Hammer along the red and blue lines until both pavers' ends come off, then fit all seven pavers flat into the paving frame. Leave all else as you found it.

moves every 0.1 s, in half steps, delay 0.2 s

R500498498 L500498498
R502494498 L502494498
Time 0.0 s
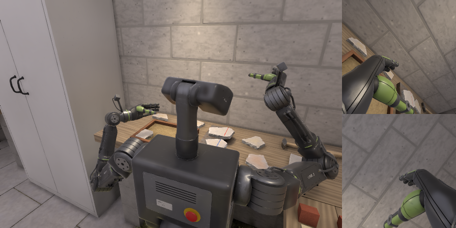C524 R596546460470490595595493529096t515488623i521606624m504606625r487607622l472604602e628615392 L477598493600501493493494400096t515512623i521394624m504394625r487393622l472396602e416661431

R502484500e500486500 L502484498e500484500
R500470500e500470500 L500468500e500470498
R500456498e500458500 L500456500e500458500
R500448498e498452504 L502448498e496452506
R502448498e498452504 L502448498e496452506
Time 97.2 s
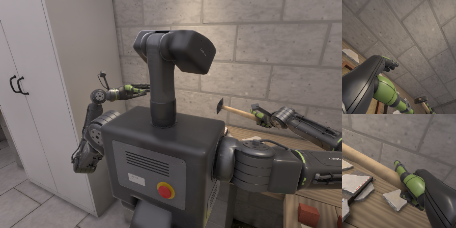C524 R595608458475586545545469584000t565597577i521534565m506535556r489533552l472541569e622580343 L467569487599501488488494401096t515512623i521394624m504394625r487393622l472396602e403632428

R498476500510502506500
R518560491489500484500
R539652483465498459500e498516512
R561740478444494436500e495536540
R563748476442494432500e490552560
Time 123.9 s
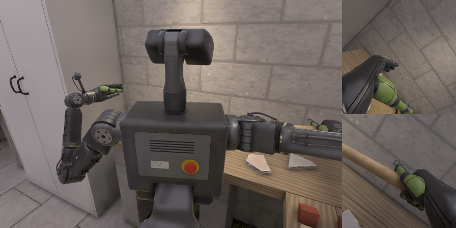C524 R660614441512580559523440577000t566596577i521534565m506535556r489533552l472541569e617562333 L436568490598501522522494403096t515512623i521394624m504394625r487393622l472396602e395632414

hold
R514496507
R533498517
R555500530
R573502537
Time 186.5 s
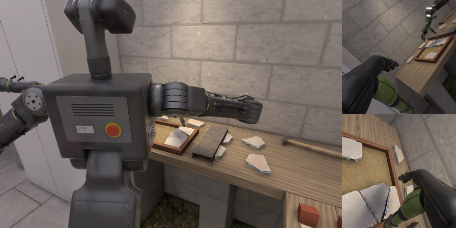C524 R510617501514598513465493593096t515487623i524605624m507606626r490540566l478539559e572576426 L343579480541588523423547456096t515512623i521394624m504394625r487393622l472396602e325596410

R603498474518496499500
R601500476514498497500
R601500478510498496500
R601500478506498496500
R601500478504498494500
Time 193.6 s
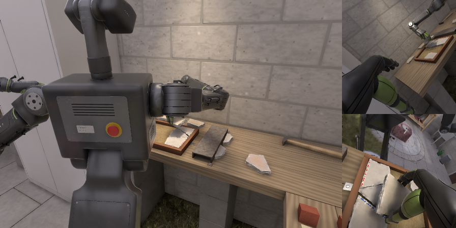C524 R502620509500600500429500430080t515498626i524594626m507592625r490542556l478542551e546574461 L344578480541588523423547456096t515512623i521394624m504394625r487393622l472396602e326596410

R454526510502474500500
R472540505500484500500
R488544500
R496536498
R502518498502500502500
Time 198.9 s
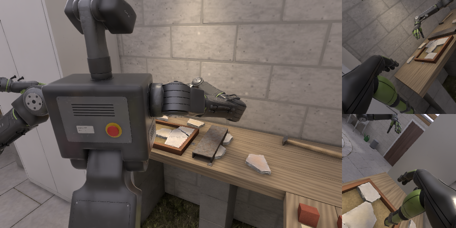C524 R490602513453588509413452508091t515494625i524600626m507599625r490540566l479539560e562580443 L344578480541588523423547456096t515512623i521394624m504394625r487393622l472396602e325596410

R504494500498514506500
hold
R502498498500502500500
hold
hold
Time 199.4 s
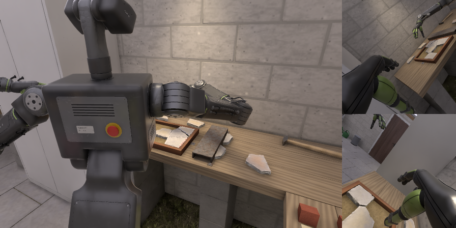C524 R491601514449585514418447523091t515494625i524600626m507599625r490540566l479539560e566581436 L344578480541588523423547456096t515512623i521394624m504394625r487393622l472396602e325596410

B501501500
B505506500
B512517499
B521529499
B529538499
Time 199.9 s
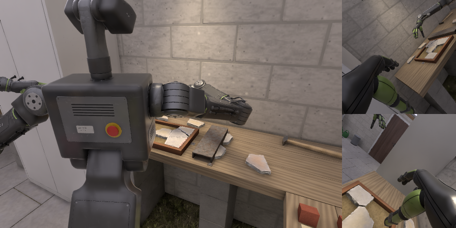C524 R490601514449585514418447523091t515494625i524600626m507599625r490540566l479539560e565581437 L343578481540588524423547456096t515512623i521394624m504394625r487393622l472396602e325596411

B534544499
B536547498
B536547498
B532541499
B526534499
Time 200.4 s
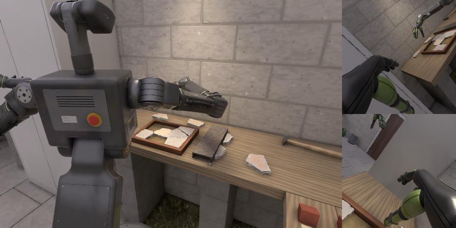C524 R469601534449585514418447524091t515494625i524600626m507599625r490540566l479539560e546581454 L322579502541588523423547457096t515512623i521394624m504394625r487393622l472396602e306596429

B518524499
B509512500
hold
hold
hold
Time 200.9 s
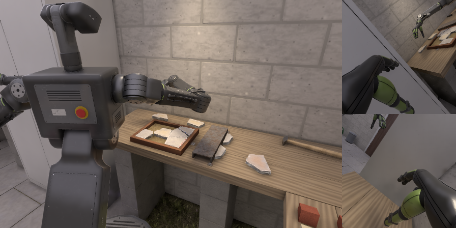C524 R456601546450585514418448524091t515494625i524600626m507599625r490540566l479539560e532581467 L309579514541588523423547457096t515512623i521394624m504394625r487393622l472396602e291596443

hold
hold
hold
hold
hold
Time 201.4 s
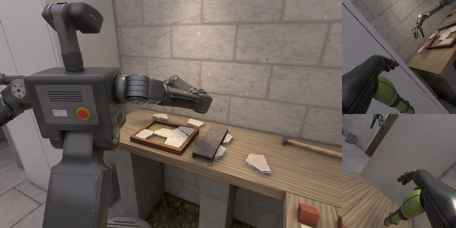C524 R457601545449585514418447524091t515494625i524600626m507599625r490540566l479539560e532581467 L310579513541588523423547457096t515512623i521394624m504394625r487393622l472396602e292596443

Rm500499500
R504500500498504496500t500509500i500496500m500495500
R504500504496510492500
R506500508492516486500t500502500m500495500
R508504512487522480500t500501499i500497500m500495500
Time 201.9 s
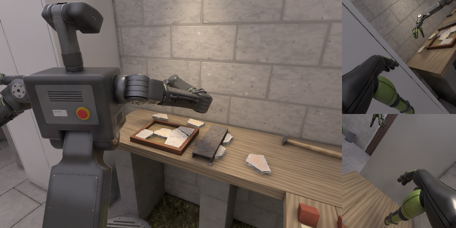C524 R458601546451586515418449526083t515498625i524597626m507597625r490540566l479539560e532580467 L310578513541588523423547457096t515512623i521394624m504394625r487393622l472396602e292596443

R511506516485528475500t500501500i500497500
R515508517483534471500i500497500
R515506521481538469500i500499500m500498500
R515508523479540467500t500511500i500495500m500494499r500500498l500501498
R517510525481544471500t500502500i500499500m500498500r499500500l500501500
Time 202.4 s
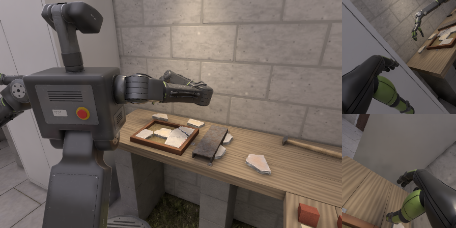C524 R461604550475596511419473552074t516502625i524593626m507591625r490540566l479539560e533573470 L310578513541588523423547457096t515512623i521394624m504394625r487393622l472396602e292596443

R521512529483550477500t500512500i500494500m500495500r500500498l500500498
R525514529487554484500t499494499i500501499m500504500r500500501l500500501
R527514531494556488500e487490520
R527516529498556494500i500503500e489494516
R527514529500556498500
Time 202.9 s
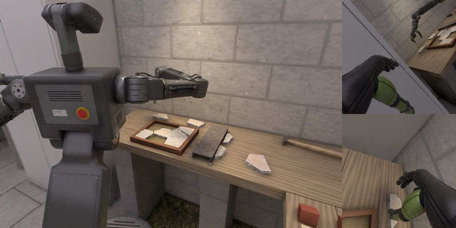C524 R467608558499600500447499585065t515508625i524589625m507588625r490540565l479539559e530566478 L310579513541588523423547457096t515512623i521394624m504394625r487393622l472396602e292596443

R529516529500558500500
R529516531502558500500
R527518531502556500500
R527518529500556500500
R525526525500550498500
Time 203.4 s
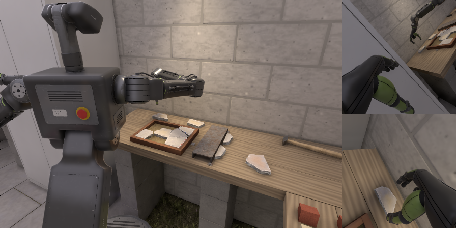C524 R474612567500600500498500600073t514502624i524591626m507591625r490540566l479539559e526567482 L310578513541588523423547457096t515512623i521394624m504394625r487393622l472396602e292596443

R521538521502542498500
R516558513502530500500e479520515
R512568508500520500500
R506560502
R502542500
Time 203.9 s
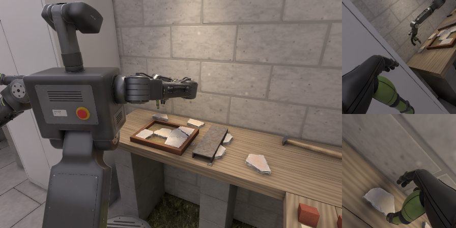C524 R480624573500600500536500593073t514502624i524591626m507591625r490540566l479539559e519571488 L310579513541588523423547457096t515512623i521394624m504394625r487393622l472396602e292596443

R502520498502500500500
hold
hold
hold
R498516500
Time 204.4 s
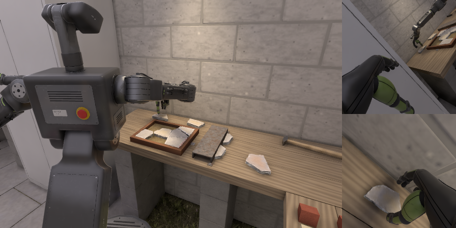C524 R480632573500600500538500593073t514502624i524591626m507591625r490540566l479539559e517576488 L310578513541588523423547457096t515512623i521394624m504394625r487393622l472396602e292596443

R496532504
R496540502
R498536500
R500532498
R502528498t501507501i500496500m500495501
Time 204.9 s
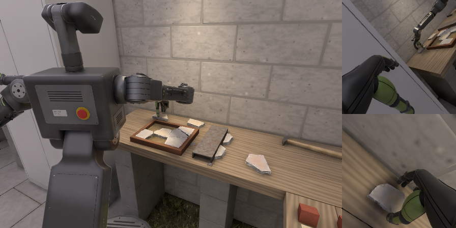C524 R479639574500600500538500593073t514502624i524591626m507591625r490540566l479539559e515578488 L310579513541588523423547457096t515512623i521394624m504394625r487393622l472396602e292596443

R502516498
Rt500506500i500496500m500495500
Ri500496500m500495500
Rt500502500i500496500m500495500
Rt500504500i500496500m500495500
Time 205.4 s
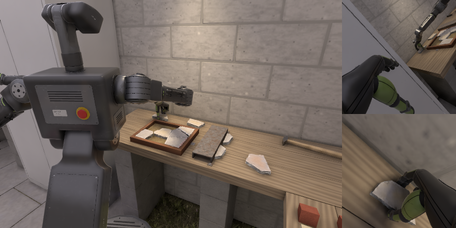C524 R479644574500600500538500593062t515509625i524587626m507586625r490540566l479539559e514581488 L310578513541588523423547457096t515512623i521394624m504394625r487393622l472396602e292596443

Ri500496500m500501500
Rt500499500i500495500
Rt500499500i500500499m500499500
Rt501514499i499493500m499491499r500500499l500500499
Rt502531495i499487499m499484497r500500497l500500497
Rt503542489i498481497m499480494
R502494498i499481497r500500497
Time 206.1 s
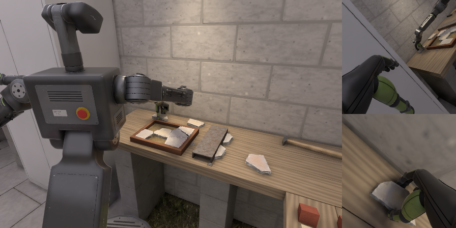C524 R479644574500600500538500593058t515509625i524582625m506583626r490540566l479539559e514581488 L310578513541588523423547457096t515512623i521394624m504394625r487393622l472396602e292596443

R502478498t503541488i499479496m500478494r500500497l501501498
R500456500l501501498
R500432500i498479496r500500497l501501498e510468506
R500414498500498500500r500500497l500500498e514458505
R504412494500490500500e520458499
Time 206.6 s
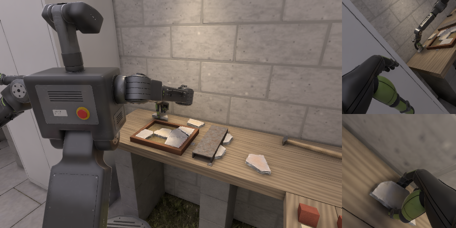C524 R479640574500600500538500593054t515512624i524581625m507582625r490540561l479540555e515580488 L310578513541588523423547457096t515512623i521394624m504394625r487393622l472396602e292596443

R504424488498480500500r500501497l500500498e526466489
R505450482498466500500e531476479
R505476476500454502500e535484471
R505490472500448502500r499501499l500501499
R505494472500444502500
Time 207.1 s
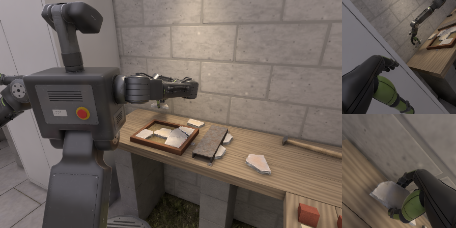C524 R479621572501600499523500597054t515512624i524581625m507582625r491541557l479541552e521571486 L310579513541588523423547457096t515512623i521394624m504394625r487393622l472396602e292596443

R505498470500440502500
R505496470500440500500
R505496470500440500500
R505496470498442500500
R507498470498442500500
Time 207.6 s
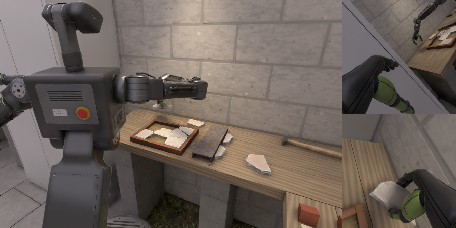C524 R480620565500600500471500596054t515512624i524581625m507582625r490542556l478542552e530569477 L310578513541588523423547457096t515512623i521394624m504394625r487393622l472396602e292596443

R505496470500440502500
R507496470500440502500
R505496470500440500500
R503496470500440500500
R503496470500440500500
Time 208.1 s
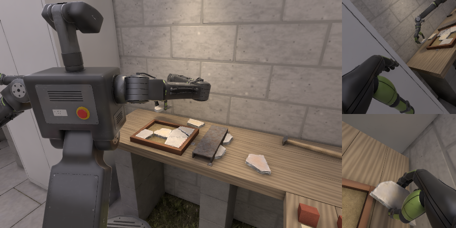C524 R482620557500600500426500567054t515512624i524581625m507582625r490542556l478542552e532569474 L310578513541588523423547457096t515512623i521394624m504394625r487393622l472396602e292596443

R505496470498440500500e489500514
R505496470498440500500e485500521
R505496470500442502500e485498523
R505496470500442502500
R507496470500440500500
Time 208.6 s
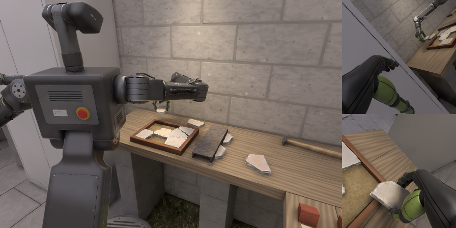C524 R483620549500600500401500517054t515512624i524581625m507582625r490542556l478542552e529571477 L310578513541588523423547457096t515512623i521394624m504394625r487393622l472396602e292596443

R505496470500440500500
R505496470500442500500
R505496472498442500500
R507496472498442500500
R505496470500442500500e485492521
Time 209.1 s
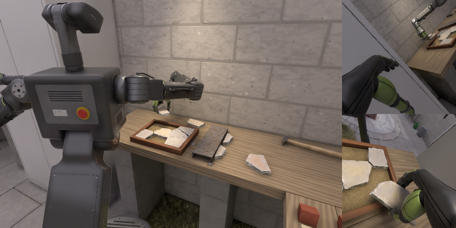C524 R484620542500600500407500463054t515512624i524581625m507582625r490542556l478542552e525571483 L310578513541588523423547457096t515512623i521394624m504394625r487393622l472396602e292596443

R505496470500442500500e489490514
R503496470500444500500e489492514
R503502474500450500500e492488510
R505512478500458500500e494480512
R503528484498470500500e494482508
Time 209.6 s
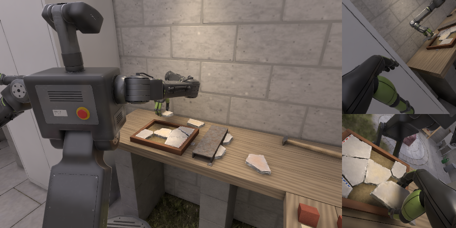C524 R485620534500600500440500420054t515512624i524581625m507582625r490542556l478542552e521569487 L310578513541588523423547457096t515512623i521394624m504394625r487393622l472396602e292596443

R504542488500480500500
R504544492500490500500t502541489r500501499l500500499
R502536494
R500518498500500500500
R502504498
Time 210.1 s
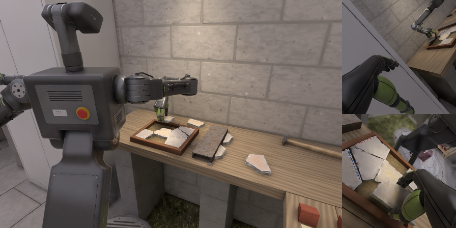C524 R486629531500600500462500407054t515512624i524581625m507582625r490542556l478542551e519568488 L310579513541588523423547457096t515512623i521394624m504394625r487393622l472396602e292596443

hold
hold
R506506496
R508516494500502500500
R510518494
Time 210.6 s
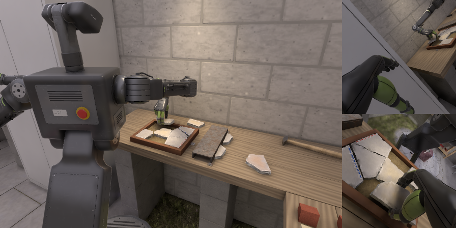C524 R486632530500600499463500407054t514512624i524581625m507582625r490543556l478542551e519570489 L310578513541588523423547457096t515512623i521394624m504394625r487393622l472396602e292596443

R508514496
R510506494
R514498492
R516496491
R516496493
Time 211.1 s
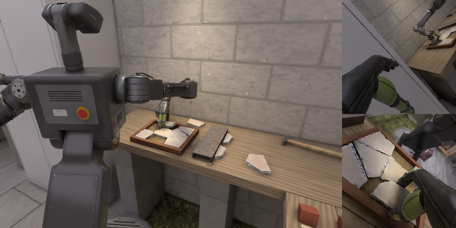C524 R488636529500600499462499408054t514512624i524581625m507582625r490543556l478542551e519572488 L310578513541588523423547457096t515512623i521394624m504394625r487393622l472396602e292596443

R514496493
R514496493
R516498493
R518498493
R516496493
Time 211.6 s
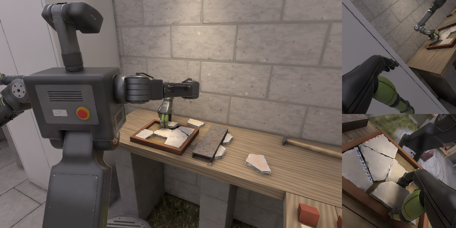C524 R491636528500600499462499408054t514512624i524581625m507582625r490543556l478542551e521571486 L310578513541588523423547457096t515512623i521394624m504394625r487393622l472396602e292596443

R514496493
R510496496
hold
hold
R504500500t502522497i499489499m500489498
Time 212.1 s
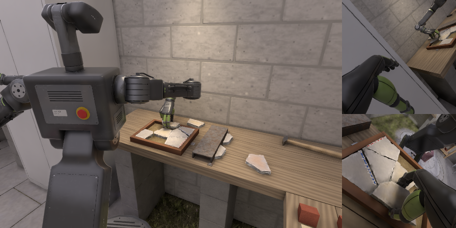C524 R494636527500600499462499408054t514512624i523581625m506582625r490543556l478542551e523571484 L310579513541588523423547457096t515512623i521394624m504394625r487393622l472396602e292596443

Rt499500500i500499500m500499500
R504498500t500498500i500502500m500502500
Rt500496500i500504500m500504500
Rt501491499i500508500m500507500r500499502l500499501
Rt501494500r500498506l501498505
Rt501498500i500501500m500501500r500499504l501499504
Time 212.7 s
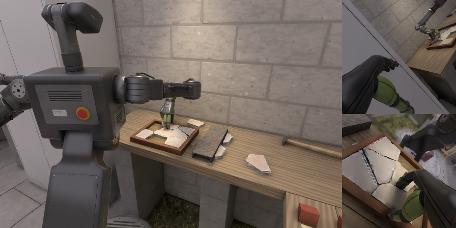C524 R495636527500600499462500408061t514509624i523584626m506586626r490543556l478542551e523571484 L310578513541588523423547457096t515512623i521394624m504394625r487393622l472396602e292596443

Rm500498500r500499503l501498504
Rt500503500r500499505l500499504
hold
R502488498r500500504l500501503
R502470498r500500502l501500502e504482504
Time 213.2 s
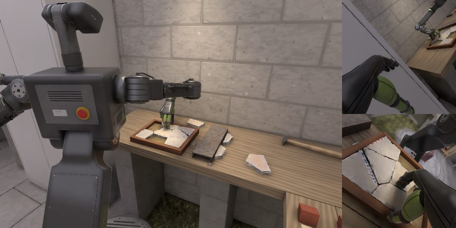C524 R495636527500600499462500408067t515505624i523587626m506588626r490540563l478539557e523571484 L310578513541588523423547457096t515512623i521394624m504394625r487393622l472396602e292596443

R502446498500502500500l501500501e510470500
R502424498500504500500
R506422500504512500500t500490500i500510500m500509500
R512436502508524502500
R516458503512538504500t500492500
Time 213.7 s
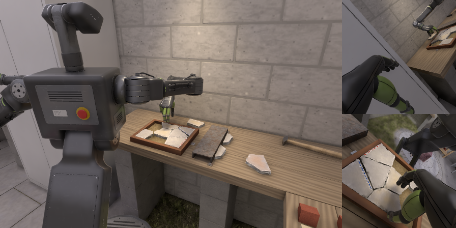C524 R495623527500600500459500409066t515506624i523587626m506588626r490540566l479539559e525566483 L310579513541588523423547457096t515512623i521394624m504394625r487393622l472396602e291596443

R522478503516548503500
R524492503520552503500
R524498503520554503500
R524500505520556503500e534492441
R524500505518556503500e532492435
